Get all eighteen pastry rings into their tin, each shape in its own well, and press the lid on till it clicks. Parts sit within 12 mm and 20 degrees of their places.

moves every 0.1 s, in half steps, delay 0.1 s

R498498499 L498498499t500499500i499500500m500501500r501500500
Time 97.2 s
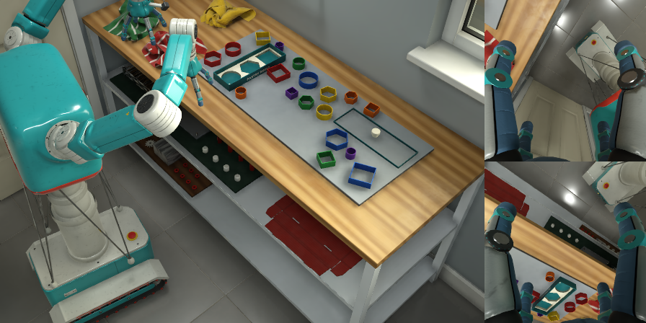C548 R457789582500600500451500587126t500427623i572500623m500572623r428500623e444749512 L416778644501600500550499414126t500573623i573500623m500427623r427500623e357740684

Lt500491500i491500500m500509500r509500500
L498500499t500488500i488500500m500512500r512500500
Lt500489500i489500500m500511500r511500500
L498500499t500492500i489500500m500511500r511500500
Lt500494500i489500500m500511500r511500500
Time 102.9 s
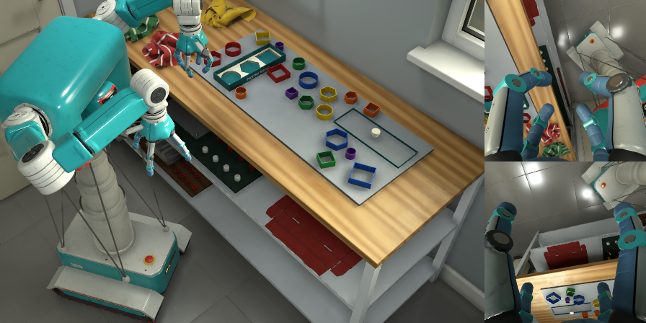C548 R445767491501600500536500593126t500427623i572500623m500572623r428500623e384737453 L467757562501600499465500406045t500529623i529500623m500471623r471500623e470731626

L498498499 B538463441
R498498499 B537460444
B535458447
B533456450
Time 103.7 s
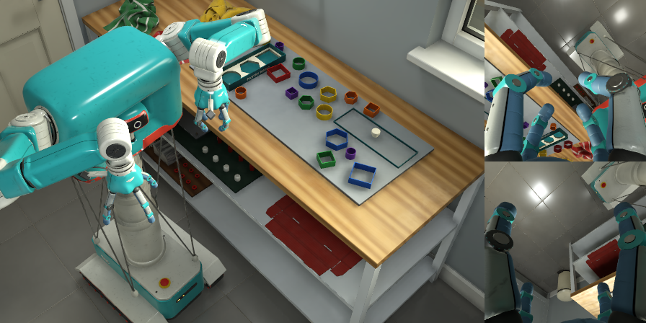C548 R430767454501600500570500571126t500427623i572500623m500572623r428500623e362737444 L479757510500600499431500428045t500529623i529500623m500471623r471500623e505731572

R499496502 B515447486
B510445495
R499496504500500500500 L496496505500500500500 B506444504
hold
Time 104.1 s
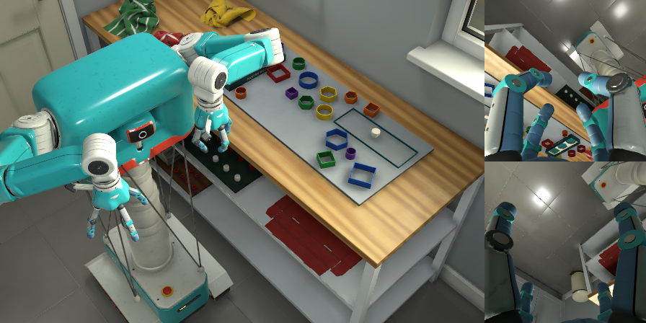C548 R424768444500600500578500562126t500427623i572500623m500572623r428500623e354737443 L479757494500600499422500437045t500529623i529500623m500471623r471500623e513731552

L499496504
hold
R497496500
L489496495
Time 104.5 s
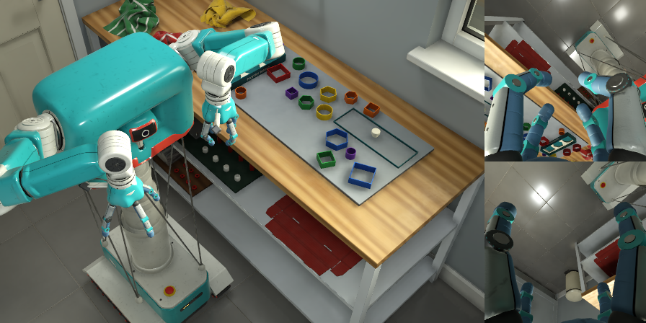C548 R431767446500600500574500567126t500427623i572500623m500572623r428500623e360737441 L483757500500600499427499432045t500529623i529500623m500471623r471500623e512731558

R496498499
hold
L505500504
hold
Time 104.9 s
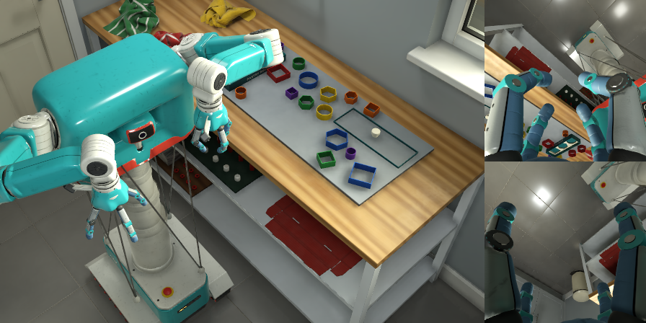C548 R427768444500600500576499564126t500427623i572500623m500572623r428500623e359737441 L481757496500600499424500434045t500529623i529500623m500471623r471500623e512731558

hold
R497498500 B500500500
L501498498
R506498502 L513502502499496502500
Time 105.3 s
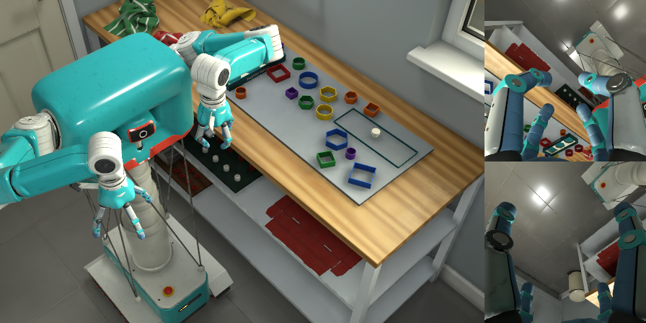C548 R429768445501600500575499566126t500427623i572500623m500572623r428500623e360737441 L481757498500600499426500433045t500529623i529500623m500471623r471500623e512731559

R501496506 L524504500496490505500e518518506
L531508495495486506500e524528505
L546516491496480509500e530536507
L563522491495476511500e537546514
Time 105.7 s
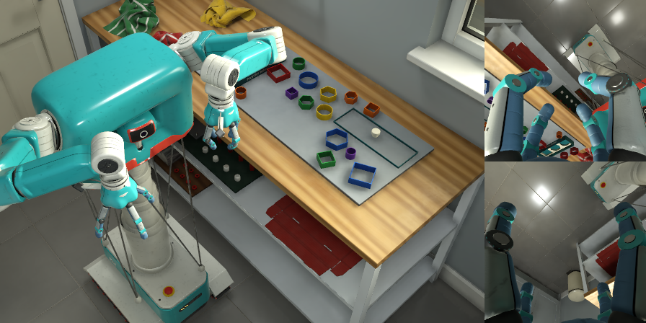C548 R429767446500600500575499566126t500427623i572500623m500572623r428500623e360737441 L487759497497600497432495427045t500529623i529500623m500471623r471500623e517736560

R502498501 L575528495492470514500e543556519
L587536499492464514500e547564527
L601544504494458515500e548570532
L612556512495454514500e546572538
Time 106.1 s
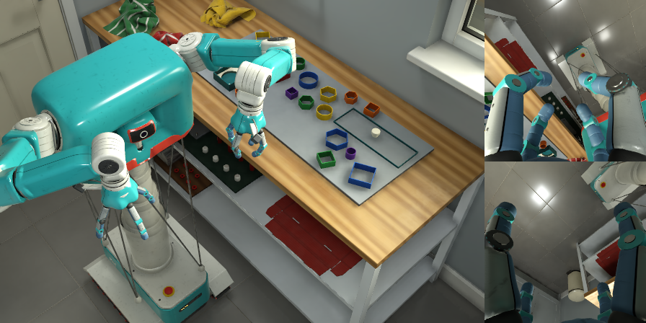C548 R430767445500600500575499566126t500427623i572500623m500572623r428500623e361736441 L505767496488599490452485413045t500529623i529500623m500471623r471500623e527749566

L621566523498448513500e545578547
L627572535499444512500e540584554
R496496502e500502500 L632580549500442510500e535582560
L634590564503440510500e530582568
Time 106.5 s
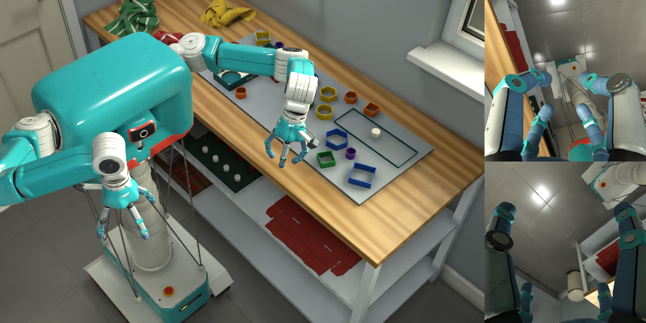C548 R430768446500600500575500566126t500427623i572500623m500572623r428500623e361737441 L532782503483597482492480402045t500529623i529500623m500471623r471500623e535767578

R497496500 L632590580506438509500e523578571
L627594597510436507500e517570576
L618592610513436502500e510564579
L607586622514440501500e504556580
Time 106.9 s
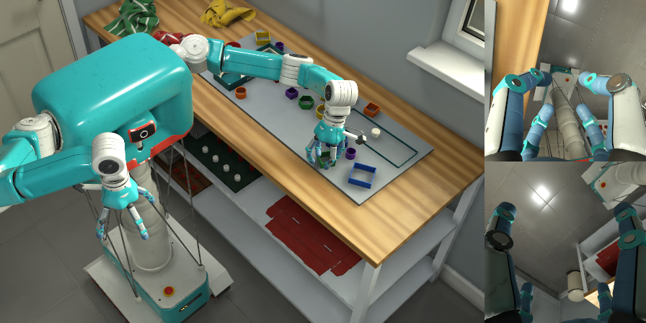C548 R429768445500600500575499566126t500427623i572500623m500572623r428500623e361737441 L560803522486597480539487409045t500529623i529500623m500471623r471500623e539782594

L595580628516442499500e499548580
L581572630517446497500e495540575
L567562625516452495500e492534569
L555552619516458495500e491528560
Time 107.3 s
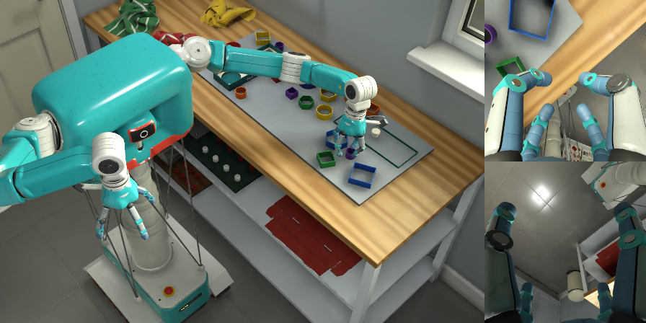C548 R430768445500600500575499566126t500427623i572500623m500572623r428500623e361737440 L580820549494599487573496432045t500529623i529500623m500471623r471500623e538791610

L545540609515462496500e491520550
L534530596512468497500e492512546
L523522578511476495500e492510539
L515514558510482497500e493506527
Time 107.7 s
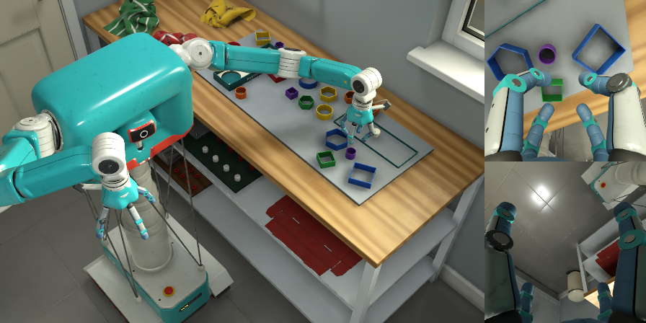C548 R430768445500600500575499566126t500427623i572500623m500572623r428500623e361737440 L589829572499600496588499453045t500529623i529500623m500471623r471500623e535794620

L509506536507490497500e497502515
L504500515503496500500
L499498504
L499498502
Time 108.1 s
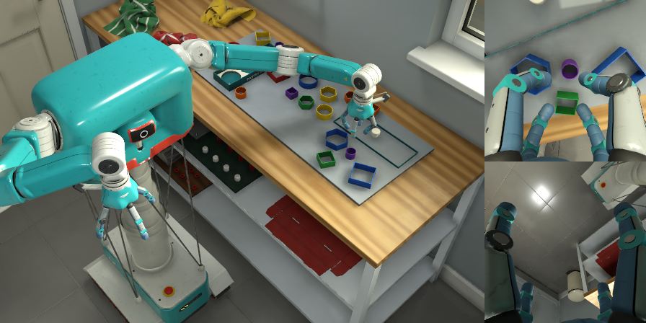C548 R429768445500600500575499566126t500427623i572500623m500572623r428500623e361737440 L591831579500600500591500460045t500529623i529500623m500471623r471500623e535795622

hold
hold
L497508498
L495526496e498502506
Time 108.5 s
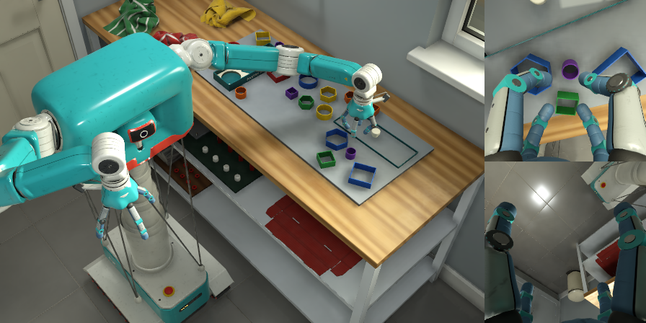C548 R429768445500600500575500566126t500427623i572500623m500572623r428500623e361737440 L591831579500600500591500459045t500529623i529500623m500471623r471500623e535795622

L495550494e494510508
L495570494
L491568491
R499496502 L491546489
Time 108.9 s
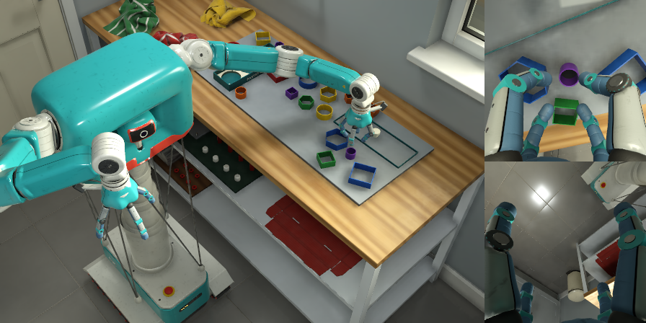C548 R429768445500600500575500566126t500427623i572500623m500572623r428500623e361737440 L590843577499600500591501459045t500529623i529500623m500471623r471500623e534799623

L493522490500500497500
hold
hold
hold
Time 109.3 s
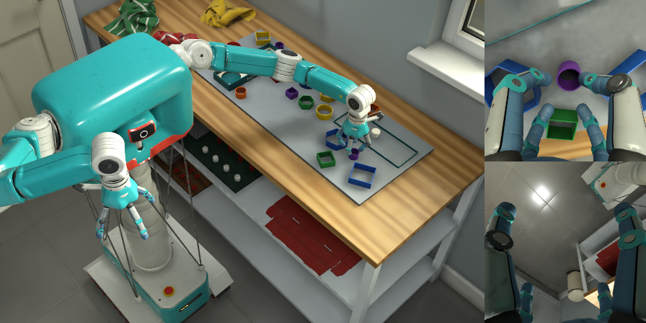C548 R429767445500600500575499566126t500427623i572500623m500572623r428500623e361737441 L589848575501600500591499459045t500529623i529500623m500471623r471500623e533801622

hold
L506488502500498500500
L518480503
L538482503500498500500
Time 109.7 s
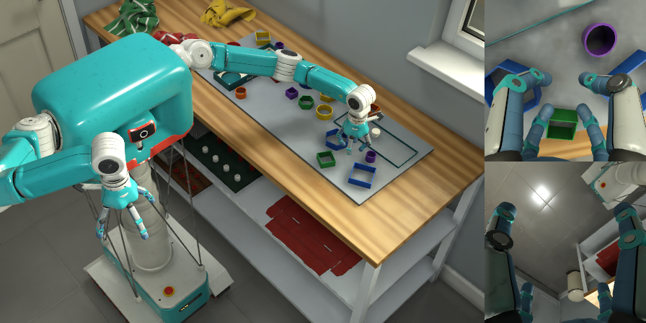C548 R429767446500600500575500566126t500427623i572500623m500572623r428500623e361737441 L590847576501600500592499460045t500529623i529500623m500471623r471500623e534799621

L550488502
L546494504500498500500
L534494505
L516496502
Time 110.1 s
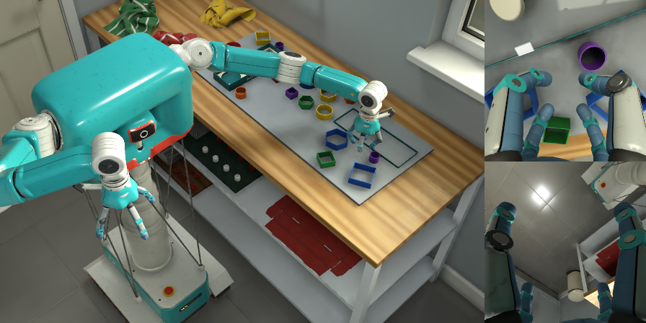C548 R430768445500600500575500566126t500427623i572500623m500572623r428500623e361737441 L599845576500600500592500461045t500529623i529500623m500471623r471500623e536795612

hold
hold
hold
B501500500
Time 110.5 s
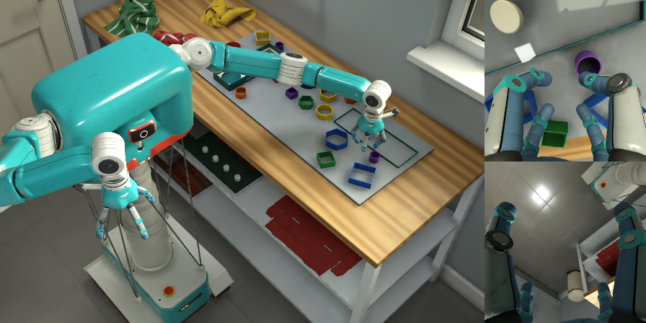C548 R429768445500600500575500566126t500427623i572500623m500572623r428500623e361737441 L600845576500600500592500461045t500529623i529500623m500471623r471500623e537795611

B508500500
B516500500
B518500500
B511500500
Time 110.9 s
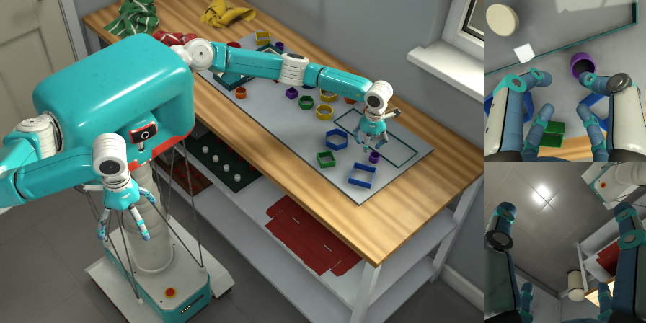C548 R433768442500600500575499566126t500427623i572500623m500572623r428500623e364737436 L603845573500600500592500461045t500529623i529500623m500471623r471500623e540795607

hold
L494492508
hold
hold
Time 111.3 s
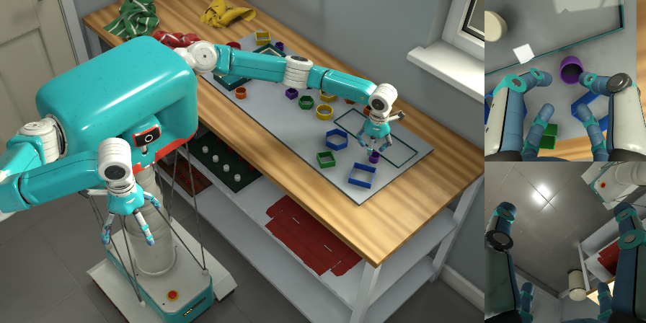C548 R433767441501600500575499566126t500427623i572500623m500572623r428500623e365737436 L604845572500600500592500462045t500529623i529500623m500471623r471500623e541795607

hold
hold
L509512501
L521528495
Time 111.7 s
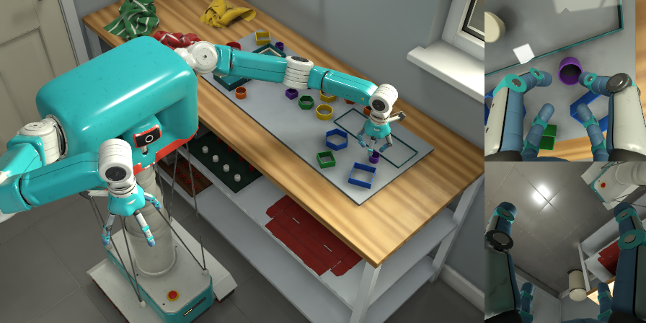C548 R434767441500600500575499566126t500427623i572500623m500572623r428500623e365737436 L605845572500600500592500461045t500529623i529500623m500471623r471500623e541795605

L515530496
L504522501
L499518502
L499516502t500496500i496500500m500504500r504500500
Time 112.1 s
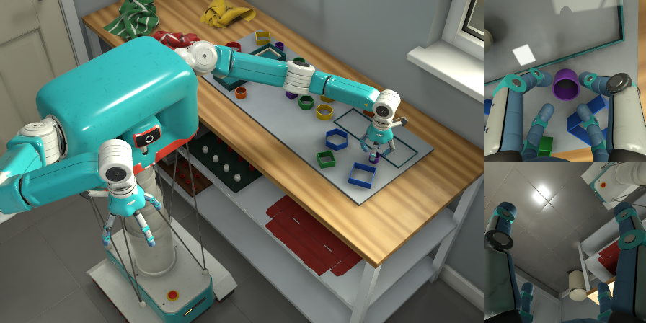C548 R434768441500600500575500566126t500427623i572500623m500572623r428500623e365737436 L607852571500600500592500462045t500529623i529500623m500471623r471500623e541795600

L500510500t500495500i495500500m500505500r505500500
L499504502t500495500i495500500m500505500r505500500
Lt500495500i495500500m500505500r505500500
L499498502t500497499i496500499m500504499r504500499
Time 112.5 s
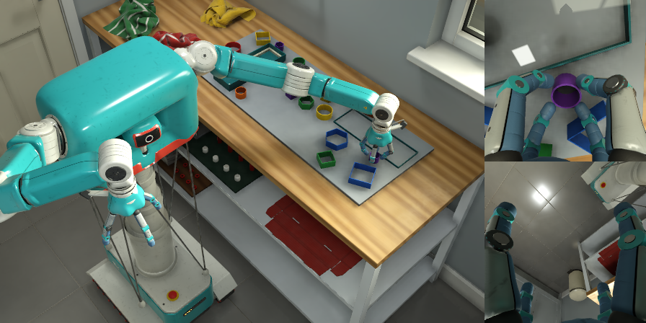C548 R434768441500600500575499566126t500427623i572500623m500572623r428500623e365737436 L607854571500600500592500461035t500524623i524500623m500476623r476500623e541796600

Lt500494498i491500497m500509497r509500497
Lt500491496i487500494m500513494r513500494
Lm500513495r513500495
Li488500495
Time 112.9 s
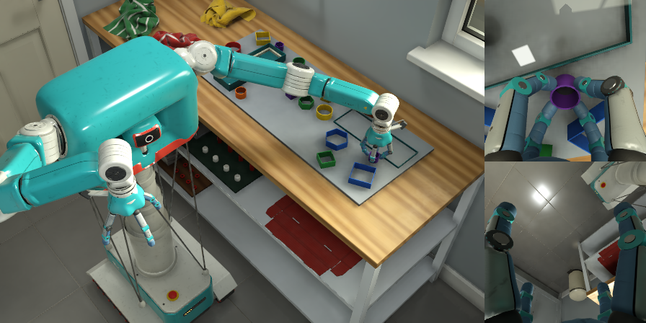C548 R434768441500600500575499566126t500427623i572500623m500572623r428500623e365737436 L607855571500600500592500461030t500521623i521500622m500479622r478500622e541796600

L497484500t500492497
L499462502
L493448510
L478444524
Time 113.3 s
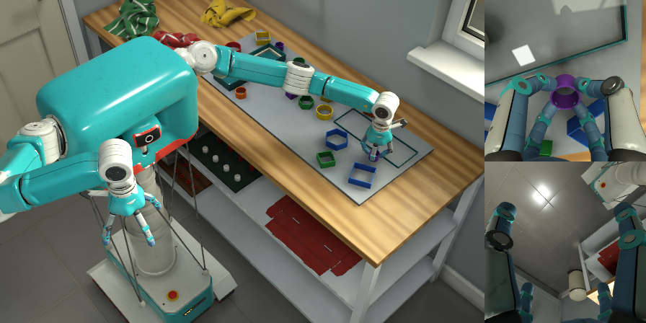C548 R434768441500600500575500566126t500427623i572500623m500572623r428500623e365737436 L607850571500600500592500461029t500521623i521500622m500479622r478500623e541794603

L457456546
L438472566
L425486577499500502500e467510624
L421492579e458502620
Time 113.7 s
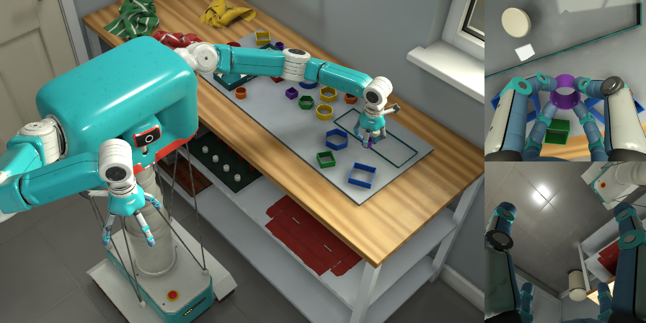C548 R434768441500600500575499566126t500427623i572500623m500572623r428500623e365737436 L599842580501600500592499462029t500521623i521500622m500479622r478500623e539795620

L421496579499498502500e454490612
L421498579e448478606
L419498577e444472598
L419498577e437476590
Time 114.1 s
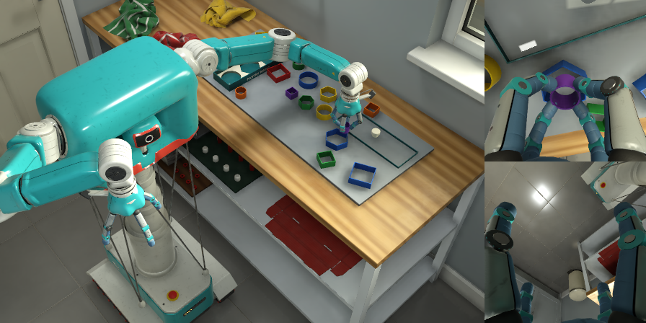C548 R434768441500600500575499566126t500427623i572500623m500572623r428500623e365737436 L582842596501600500593499462029t500521623i521500622m500479622r479500623e528793645

L419500577e430488583
L421500576500498503500e426498575
L419500577e418510569
L418498576
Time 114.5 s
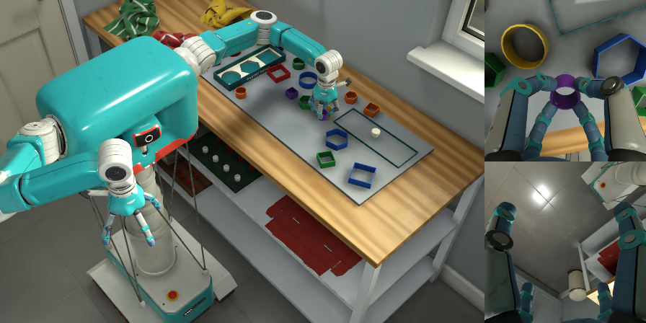C548 R434768441500600500575500566126t500427623i572500623m500572623r428500623e365737436 L563842614501600499593499463029t500521623i521500622m500479622r479500623e508791667

L419498575
L419498575500498500500
L418498572
L418498572
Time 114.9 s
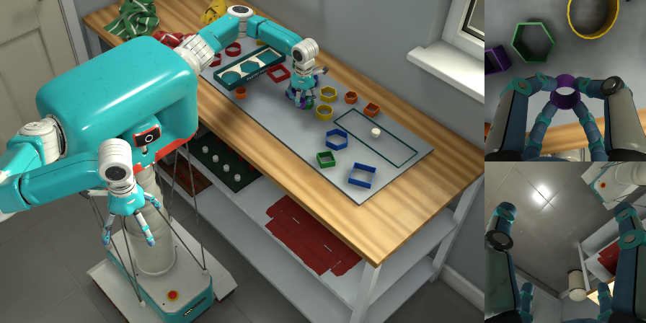C548 R434768441500600500575500566126t500427623i572500623m500572623r428500623e365737436 L547842628501600499593499463029t500521623i521500622m500479622r479500623e492793676

L418498572
L417498571e384516517
L416498568502498501500e382524506
L416498568e381530493
